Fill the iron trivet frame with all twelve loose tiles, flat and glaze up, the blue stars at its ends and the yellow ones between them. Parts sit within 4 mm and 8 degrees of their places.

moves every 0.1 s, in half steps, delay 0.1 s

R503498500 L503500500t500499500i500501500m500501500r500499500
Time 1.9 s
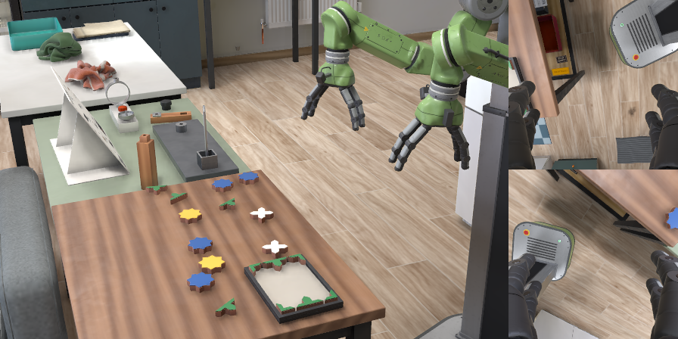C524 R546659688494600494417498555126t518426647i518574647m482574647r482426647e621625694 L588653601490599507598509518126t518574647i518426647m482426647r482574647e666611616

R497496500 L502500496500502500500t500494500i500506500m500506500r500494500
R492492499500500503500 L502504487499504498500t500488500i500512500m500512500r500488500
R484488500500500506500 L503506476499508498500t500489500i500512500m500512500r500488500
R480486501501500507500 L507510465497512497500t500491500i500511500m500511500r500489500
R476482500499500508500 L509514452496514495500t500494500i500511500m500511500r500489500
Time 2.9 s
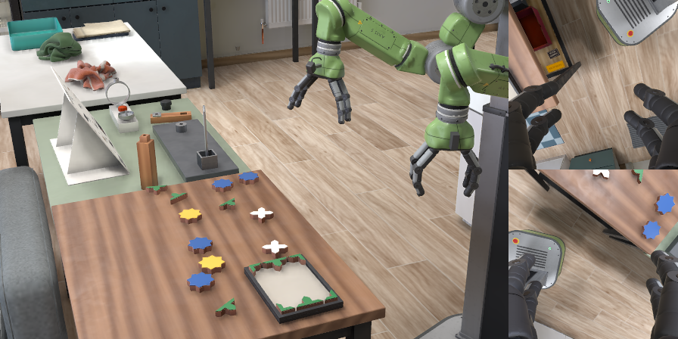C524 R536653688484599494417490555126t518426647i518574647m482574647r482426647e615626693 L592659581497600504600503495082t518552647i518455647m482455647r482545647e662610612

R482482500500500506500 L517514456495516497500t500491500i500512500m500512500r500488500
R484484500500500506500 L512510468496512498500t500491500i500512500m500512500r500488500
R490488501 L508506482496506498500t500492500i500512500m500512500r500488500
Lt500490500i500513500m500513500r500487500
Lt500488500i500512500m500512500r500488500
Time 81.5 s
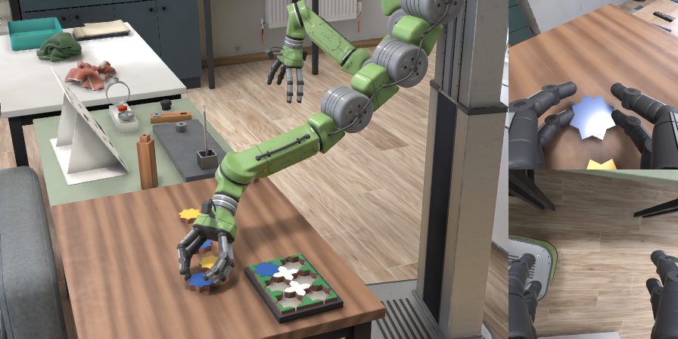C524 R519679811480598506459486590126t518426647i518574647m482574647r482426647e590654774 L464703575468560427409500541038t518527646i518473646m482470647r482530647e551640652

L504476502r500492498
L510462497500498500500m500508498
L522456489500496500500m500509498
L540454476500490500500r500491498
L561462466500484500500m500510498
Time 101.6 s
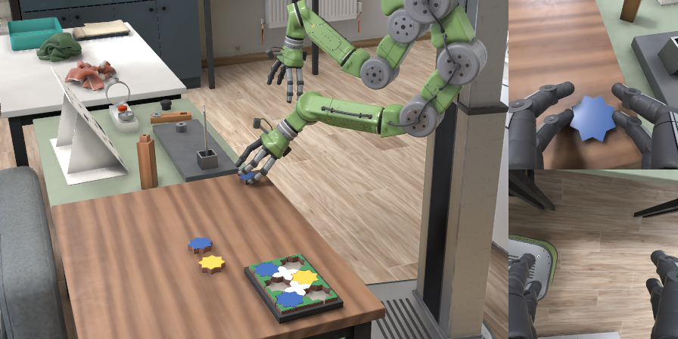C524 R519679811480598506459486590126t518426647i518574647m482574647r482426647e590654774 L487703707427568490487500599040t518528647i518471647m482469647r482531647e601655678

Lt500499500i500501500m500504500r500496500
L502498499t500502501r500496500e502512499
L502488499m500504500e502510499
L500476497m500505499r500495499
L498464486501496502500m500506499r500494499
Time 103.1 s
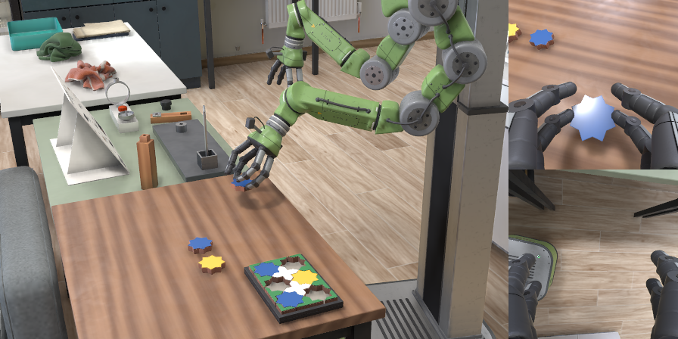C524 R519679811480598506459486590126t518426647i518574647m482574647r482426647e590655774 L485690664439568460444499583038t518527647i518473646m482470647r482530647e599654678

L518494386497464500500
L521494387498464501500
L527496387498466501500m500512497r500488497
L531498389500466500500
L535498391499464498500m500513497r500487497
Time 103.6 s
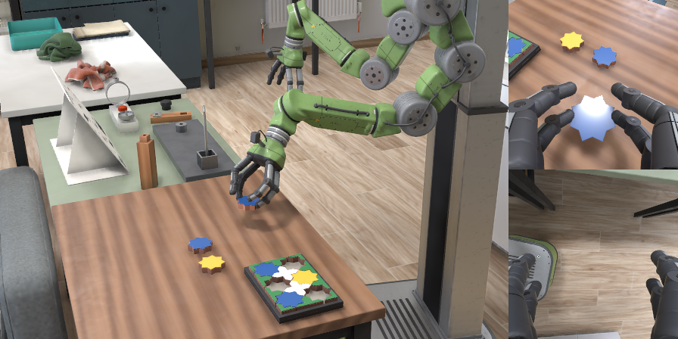C524 R519679811480598506459486590126t518426647i518574647m482574647r482426647e590655774 L490689635454568443422499563038t518527647i518473646m482471647r482529647e596653677

L541498391499462498500
L545500393498462501500r500486497
L549504394498462501500m500514497
L550506396499462498500
L551508400499462498500m500515497r500485497
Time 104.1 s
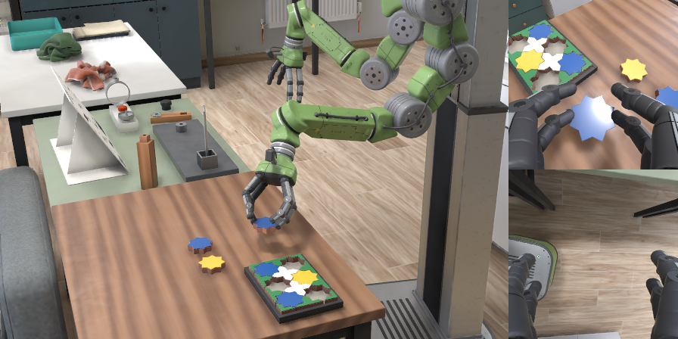C524 R519679811480598506459486590126t518426647i518574647m482574647r482426647e590655774 L501689607475568431406499534038t518527647i518473646m482471647r482529647e591653674

L552510407500462500500
L548514421498466501500m500516496r500484496
L540516436498472501500
L529518457499480498500
L517518474499488498500m500517496
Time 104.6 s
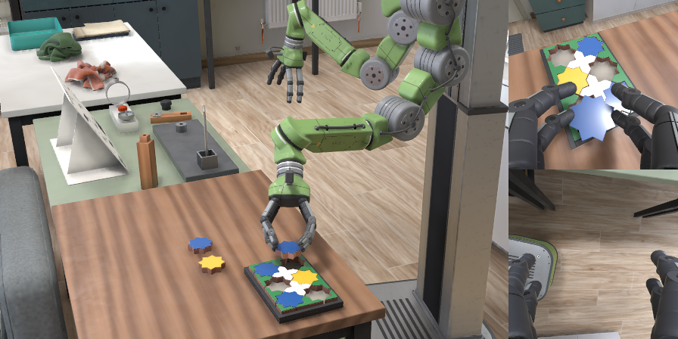C524 R519679811480598506459486590126t518426647i518574647m482574647r482426647e590655774 L513693586495568427400499506038t518527647i518473646m482471647r482529647e585653668

L509510489r500483496
Lr500483495
Lm500518495r500482495
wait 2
L501500502m500519495r500481495
Lt500502500i500497500m500516495r500484495
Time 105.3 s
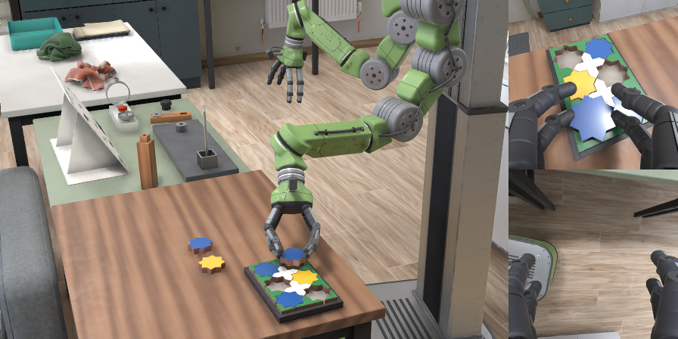C524 R519679811480598506459486590126t518426647i518574647m482574647r482426647e590655774 L515695584498568427400500503038t518527647i518473646m482471647r482529647e583653667

L501504502
L501506502
L501508502
L500506500
L501506502
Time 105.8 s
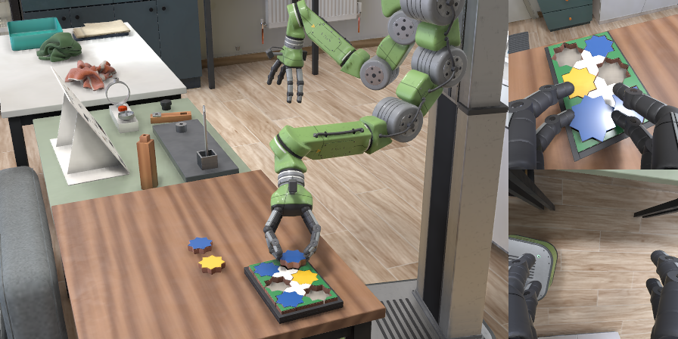C524 R519679811480598506459486590126t518426647i518574647m482574647r482426647e590655774 L515697584498568427400500503043t518529647i518470646m482471647r482529647e583653667

L501504502t500505500i500495500m500510496r500490496
Lt500508500i500492500m500506497r500494497
Li500493500m500505497r500495497
Lm500504498r500496498
Lm500503499r500497499
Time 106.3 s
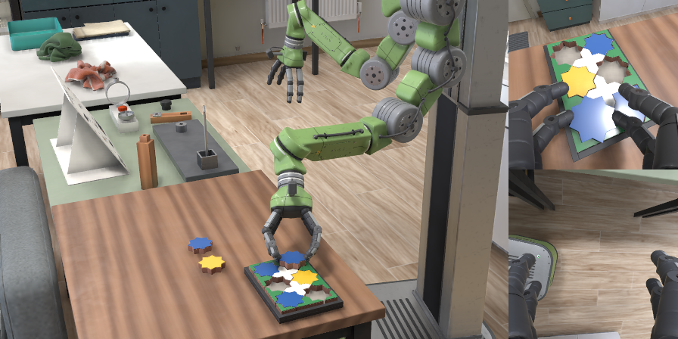C524 R519679811480598506459486590126t518426647i518574647m482574647r482426647e590655774 L514697584498568427400500503057t518537647i518464646m482470645r482530645e583653667

Lm500501500r500499500
Lm500500501r500499500
Lm500499501r500501501
Lm500498501r500502501
Lm500498501r500503501
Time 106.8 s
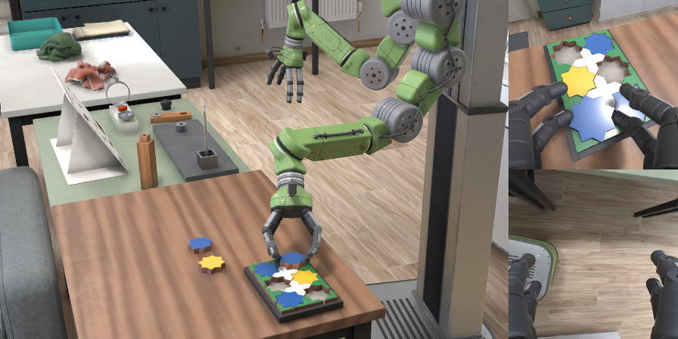C524 R519679811480598506459486590126t518426647i518574647m482574647r482426647e590655774 L514697584498568427400500503058t518537647i518463646m482468646r482531645e583653667

Lm500496501r500505501
Lm500496501
Lm500496500
Lr500502500
hold
hold
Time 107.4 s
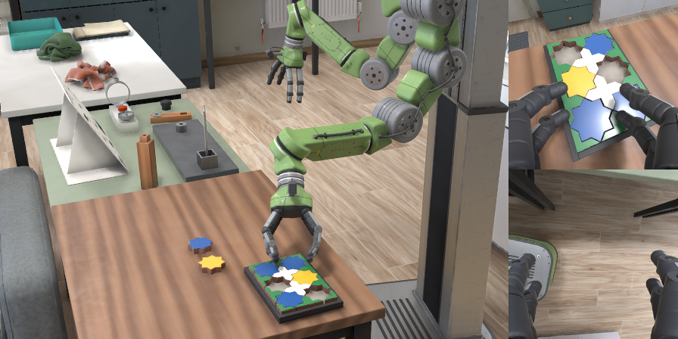C524 R519679811480598506459486590126t518426647i518574647m482574647r482426647e590655774 L514697584498568427400500503058t518537647i518463646m482463647r482537647e583653667

L503490503
L500480503
L491472505500504500500
L477468510500510500500
L456472519500518500500
L438478527498526501500
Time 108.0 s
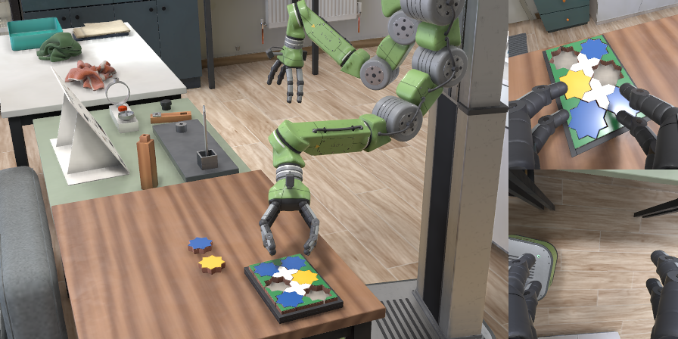C524 R519679811480598506459486590126t518426647i518574647m482574647r482426647e590655774 L512693585496568427400500506058t518537647i518463646m482463647r482537647e583652667

L424484537498532501500
L416490543498536501500
L411492547498538501500
L413496549498540501500
L413498552497542503500
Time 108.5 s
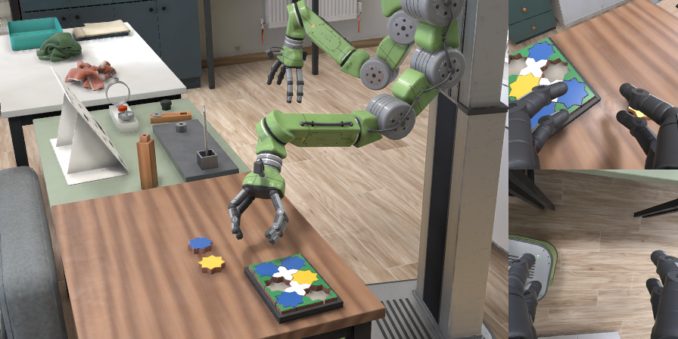C524 R519679811480598506459486590126t518426647i518574647m482574647r482426647e590655774 L492689595476567430406500533058t518537647i518463646m482463647r482537647e579651668

L412502554497542503500
L417506553498540501500
L424512550500538503500
L437514544500534503500
L451516535500528503500
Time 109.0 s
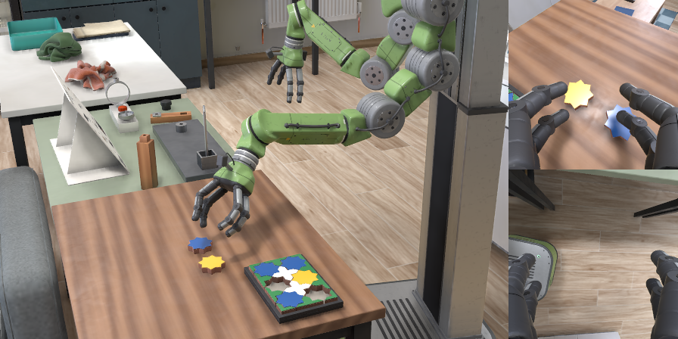C524 R519679811480598506459486590126t518426647i518574647m482574647r482426647e590655774 L469690609452565441423501563058t518537647i518463646m482463647r482537647e573651668

L468518525500520503500
L483518514
L495512507501504502500
L498502501500502500500
hold
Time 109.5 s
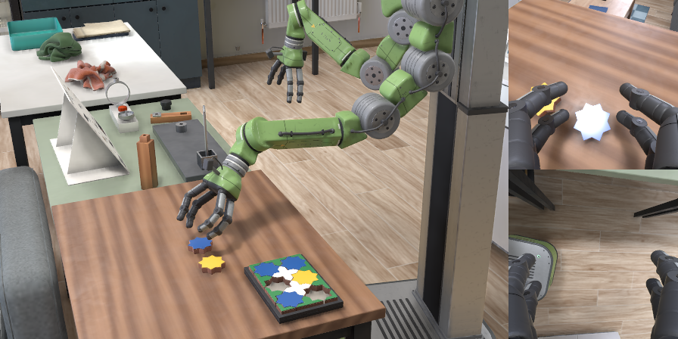C524 R519679811480598506459486590126t518426647i518574647m482574647r482426647e590655774 L461695615443564449433500574058t518537647i518463646m482463647r482537647e570651668

hold
L503514500
L502530499500502500500
L502536499
L502532499t500497500i500503500m500503500r500497500
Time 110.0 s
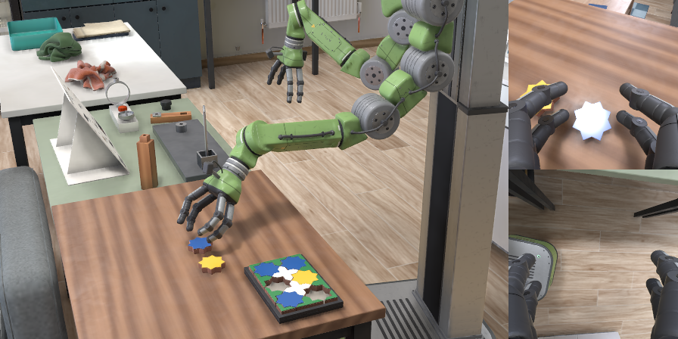C524 R519679811480598506459486590126t518426647i518574647m482574647r482426647e590655774 L461698614443565449433500574058t518537647i518463646m482463647r482537647e570651668

L503524500t500495500i500508500m500508500r500495500
L503514500t500495500i500505500m500505500
Lt500495500i500505500m500505500r500495500
Lt500495500i500505500m500505500r500495500
Lt500495500r500495500
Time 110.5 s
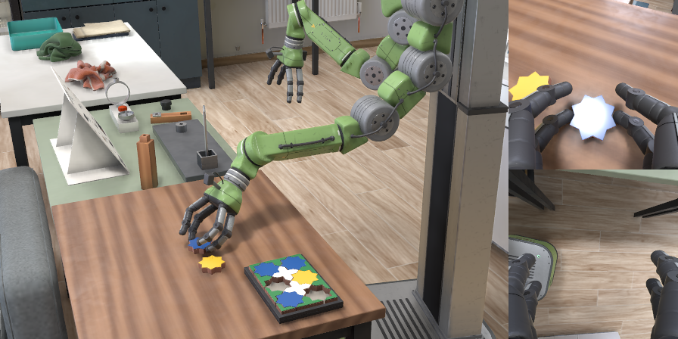C524 R519679811480598506459486590126t518426647i518574647m482574647r482426647e590655774 L461703614443565449434500575047t518532647i518469646m482468647r482532647e570652668

Lt500496499i500505499m500506499r500495499
Lt500491497i500513496m500516496r500484496
Lt500486495i500521493m500524492r500476492
Lt500490497i500514496m500520494r500480494
L500496500t500507502i500490503m500502500r500497500
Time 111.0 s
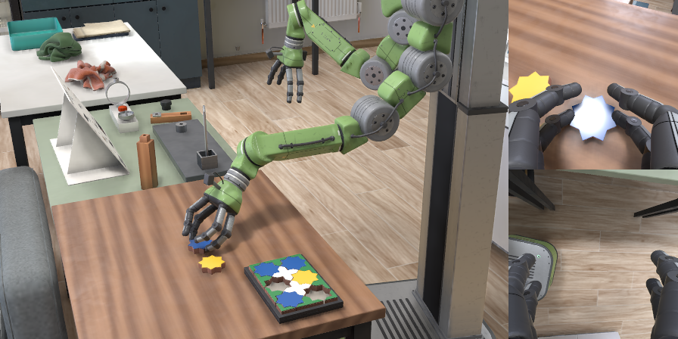C524 R519679811480598506459486590126t518426647i518574647m482574647r482426647e590655774 L461703614443565449434500575021t518520644i518483643m482471646r482530646e570652668

L501488502t500511504
L503476500i500486504m500503500r500496500
L509464492501496502500r500495500
L516456481501492502500m500505500r500494500
L528456462500486500500r500494500
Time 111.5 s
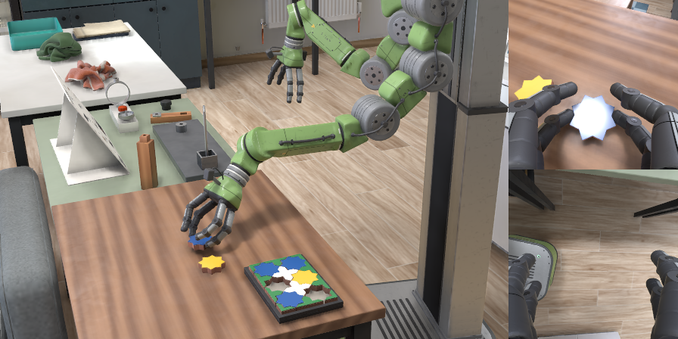C524 R519679811480598506459486590126t518426647i518574647m482574647r482426647e590655774 L461700614443565449433500574037t518527647i518474646m482470647r482530647e570652668

L545462445499480498500m500506499r500493499
L558470429500476500500m500507499
L567474421498472501500m500508498r500492498
L573480419498470501500
L577484421500470500500m500509498r500492498
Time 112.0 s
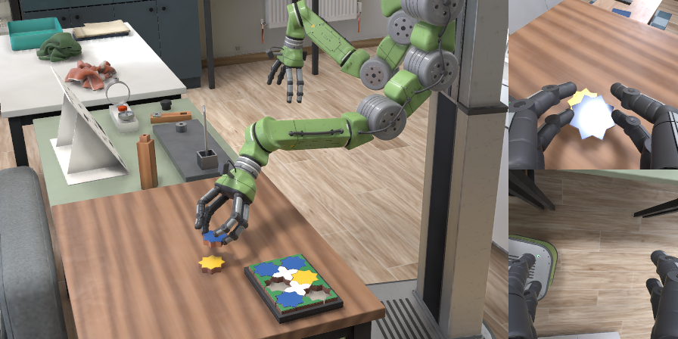C524 R519679811480598506459486590126t518426647i518574647m482574647r482426647e590655774 L473691599453564440421499561037t518527647i518473646m482470648r482530647e574651666

L579490424500470500500m500509498r500491498
L581492425499468498500
L584496425499468498500m500510498
L585498427499470498500m500511497r500490497
L589502431500470500500
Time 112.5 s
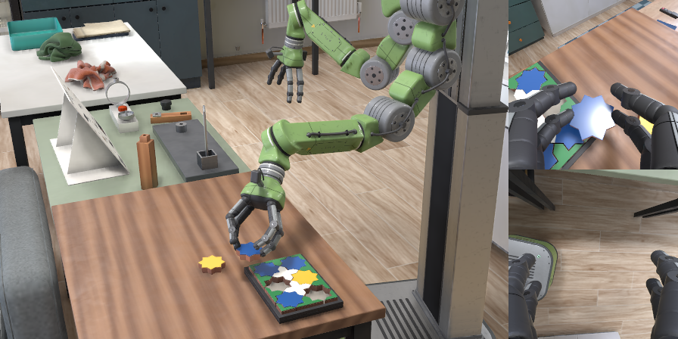C524 R519679811480598506459486590126t518426647i518574647m482574647r482426647e590655774 L493688578471564429408499538037t518527647i518473646m482470647r482529647e578651662

L590502436500470500500r500489497
L588506440499470498500m500511497
L586510444499472498500m500512497r500488497
L574516454500476500500
L559518465500480500500m500513497r500487497
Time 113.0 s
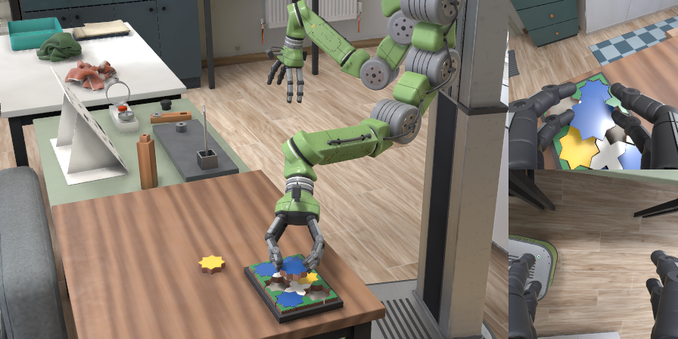C524 R519679811480598506459486590126t518426647i518574647m482574647r482426647e590655774 L516690561490564424401500513037t518527647i518473646m482471647r482530647e581652659

L540520479499486498500
L525518489
Lm500514497r500486497
L506502500500498500500
L501498502m500514496r500485496
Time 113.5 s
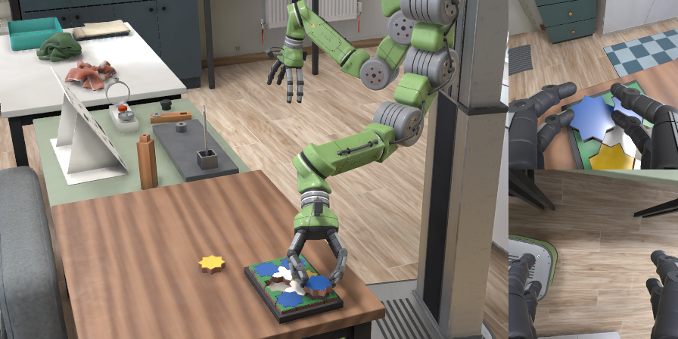C524 R519679811480598506459486590126t518426647i518574647m482574647r482426647e590655774 L526695556498564423400500503037t518527647i518473646m482471647r482529647e582652658

Lm500515496
hold
Lr500484496
L501500502t500503500i500497500m500513496r500487496
L501502502501500502500
L501506502
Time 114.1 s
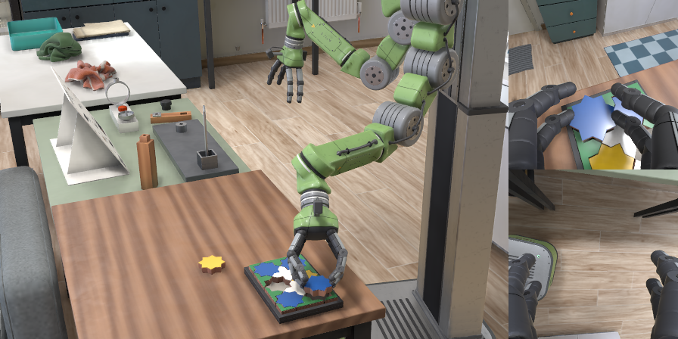C524 R519679811480598506459486590126t518426647i518574647m482574647r482426647e590655774 L526695556498564424400500502040t518528647i518472646m482471647r482529647e582652657

L500508500501502502500r500487497
L501508502
L503506500m500512497
L503504500t500506500i500494500m500506498r500493498
Lt500508500i500492500m500503498r500496498
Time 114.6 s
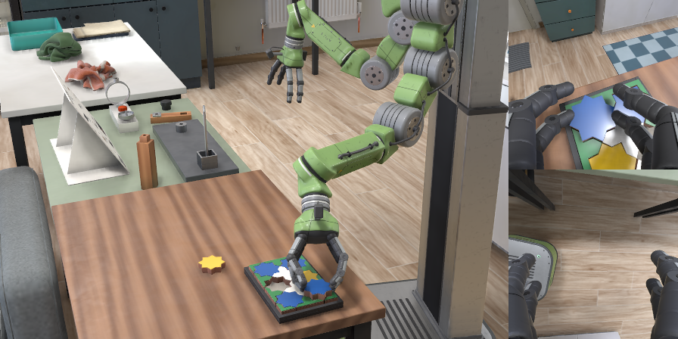C524 R519679811480598506459486590126t518426647i518574647m482574647r482426647e590655774 L526698556497565424400499503043t518530647i518470646m482471646r482529646e582653657

Lm500502499r500498499
Lt500503500m500501499r500499499
Lm500500499r500500499
L501498502m500499500r500501500
Lm500498500r500503500
Lm500497501r500503501
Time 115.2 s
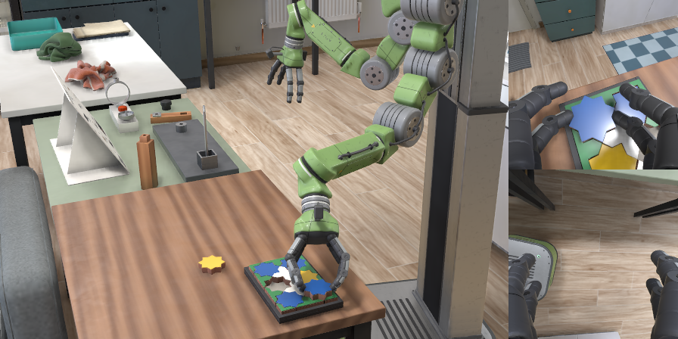C524 R519679811480598506459486590126t518426647i518574647m482574647r482426647e590655774 L526698555497565424400499503058t518537647i518463646m482469645r482531645e582653657

Lm500496501r500505501
Lm500496501
Lm500497501r500503501
L501492502r500502500
L501482502
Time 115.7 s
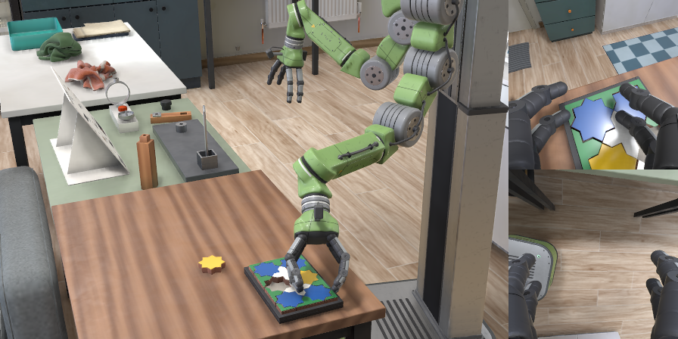C524 R519679811480598506459486590126t518426647i518574647m482574647r482426647e590655774 L526698556497565424400499503058t518537647i518463646m482464647r482536647e582653657

L494474505
L481468511500502500500
L462468520500506500500
L440474528500510500500
L423484540500514500500
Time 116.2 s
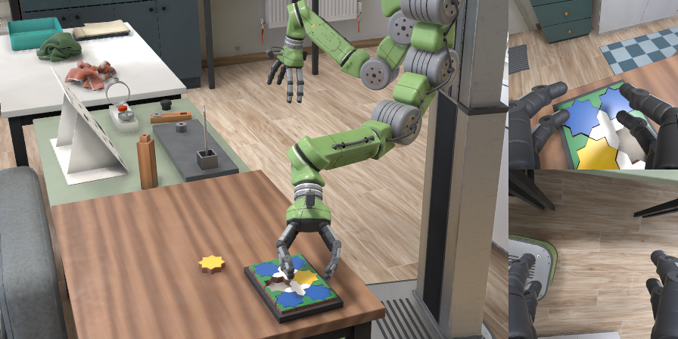C524 R519678811480598506459486590126t518426647i518574647m482574647r482426647e590655774 L520691558495565424400499506058t518537647i518463646m482463647r482537646e581651657

L411486547500516500500
L408490556500516500500
L406492560500516500500
L409498563500516500500
L409500563498518501500
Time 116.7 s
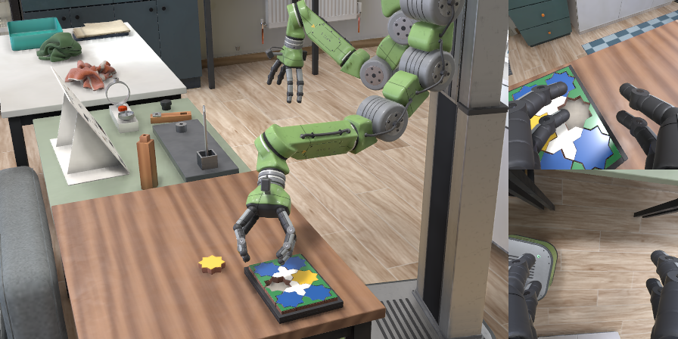C524 R519679811480598506459486590126t518426647i518574647m482574647r482426647e590655774 L496688572485565425402500519058t518537647i518463646m482463647r482537646e573649658

L413504564500518503500
L416508565501518502500
L426512561500516500500
L439514552500512500500
L457518539501510502500
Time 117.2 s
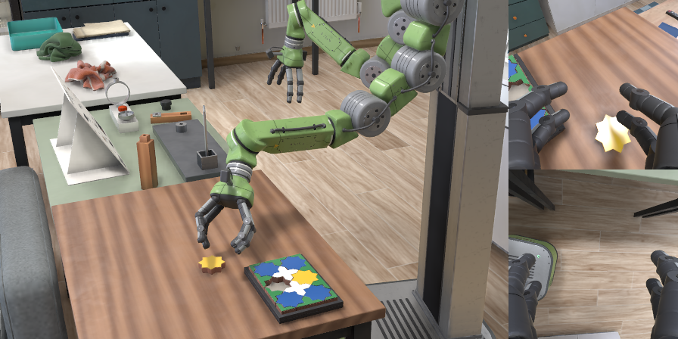C524 R519679811480598506459486590126t518426647i518574647m482574647r482426647e590655774 L474691588475564428406500533058t518537647i518463646m482463647r482537646e563647661

L476520524
L489516512500504500500
hold
hold
hold
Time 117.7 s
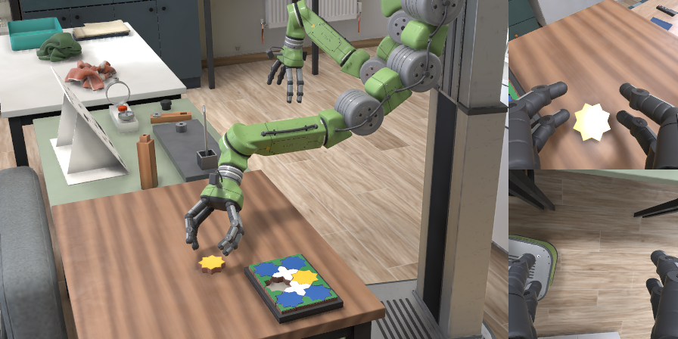C524 R519679811480598506459486590126t518426647i518574647m482574647r482426647e590654774 L469695592472564429407500537058t518537647i518463646m482463647r482537646e559646662

hold
L502514499
L502530499
L503538500
L501532502t500497500i500503500m500503500r500497500
L503524500t500495500i500508500m500505500r500492500
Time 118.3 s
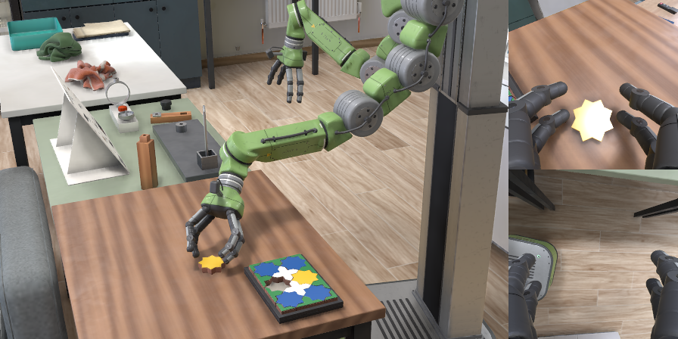C524 R519679811480598506459486590126t518426647i518574647m482574647r482426647e590655774 L469700592472564429407500537058t518537647i518463646m482463647r482537646e559646662

L503514500t500495500i500510500m500505500r500495500
Lt500495500i500505500m500505500r500495500
Lt500495500i500504500m500506500r500495500
Lt500497499i500504499m500505499r500495499
Lt500488497i500518496m500518495r500482496
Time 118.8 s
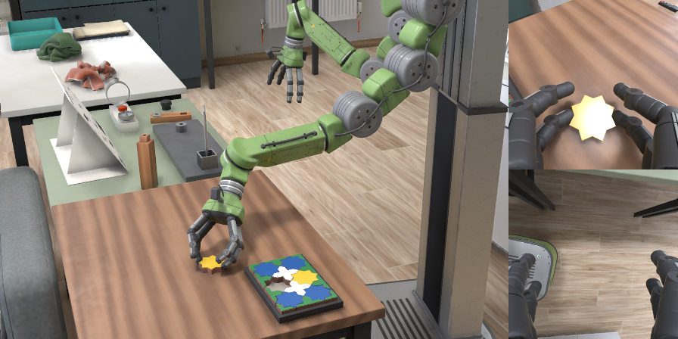C524 R519679811480598506459486590126t518426647i518574647m482574647r482426647e590654774 L469703592472564429407500537042t518529647i518471646m482469647r482531647e558647662

Lt500481494i500529490m500530489r500470490
Lt500482493i500526489m500532488r500469488
Lt500508503i500487504m500502500r500498500
Lm500502500
Lm500503501
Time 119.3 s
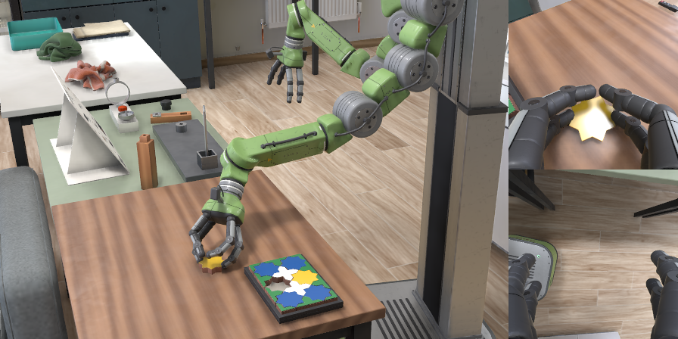C524 R519679811480598506459486590126t518426647i518574647m482574647r482426647e590654774 L469703592472564429407500537014t518518644i518489642m482470647r482529647e558647662

L500496500m500505500r500496500
Lr500495500
Lm500506499
Lm500506499r500494499
Lm500507499r500493499
L504494502
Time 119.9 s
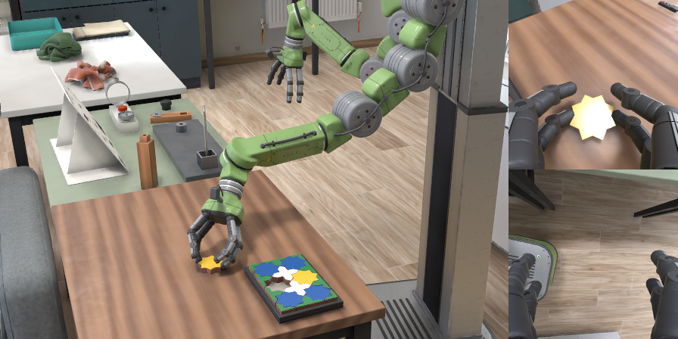C524 R519679811480598506459486590126t518426647i518574647m482574647r482426647e590655774 L469703592472564429407500537038t518527647i518473647m482470647r482530647e558647662

L503484500m500508498r500492498
L504472499
L508460493501498502500m500509498r500491498
L521458485501494502500m500509498r500491498
L535458470498490501500
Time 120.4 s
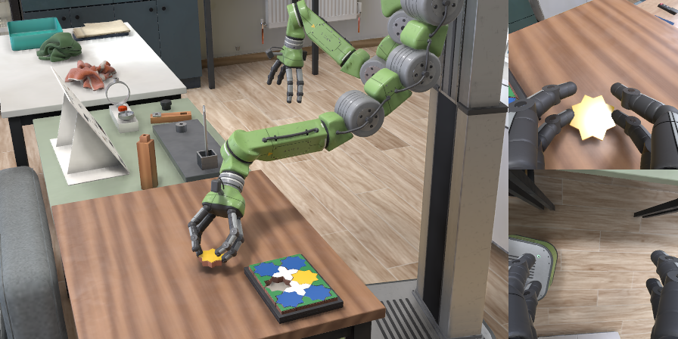C524 R519679811480598506459486590126t518426647i518574647m482574647r482426647e590654774 L470697591472565429407499536038t518527647i518473647m482470647r482530647e559647662

L553466457499484498500m500510497r500490498
L565472447500480500500
L574480442500478500500m500511497r500489497
L582490439500478500500
L581492441500478500500m500511497r500488497
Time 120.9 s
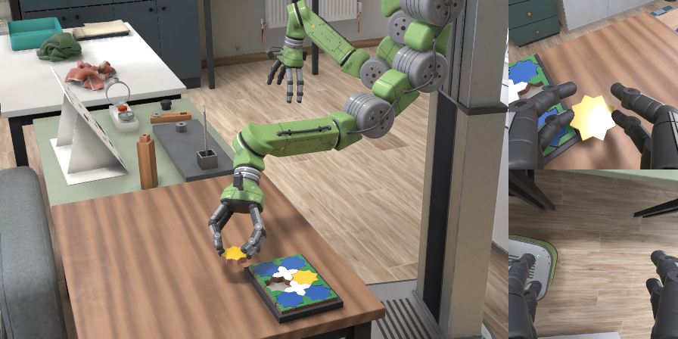C524 R519679811480598506459486590126t518426647i518574647m482574647r482426647e590654774 L485690579483564425402499521038t518527647i518473647m482471647r482530647e565647659

L581502446500478500500m500512497
L570506456499480498500r500487497
L559514465499484498500
L543514473499490498500m500513497
L527518485500494500500r500486497
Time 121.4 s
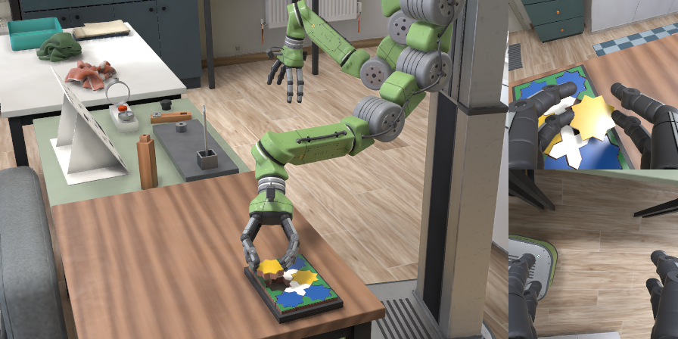C524 R519679811480598506459486590126t518426647i518574647m482574647r482426647e590654774 L503692566496565424400500505038t518527647i518473647m482471647r482529647e570648656

L513512494498496501500m500514497r500486496
L507506499r500485496
hold
Lm500515496r500485496
hold
L501500502t500503500i500497500m500513497r500487497
L500502500
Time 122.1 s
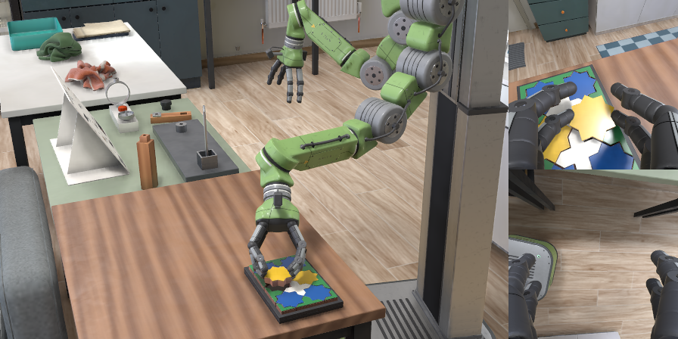C524 R519679811480598506459486590126t518426647i518574647m482574647r482426647e590655774 L506695565497564423400499503038t518527647i518473647m482471647r482529647e571649656

L500506500502500499500
L500508500m500513496r500487496
L500508500
L501506502
L501504502t500505500i500495500m500507498r500493498
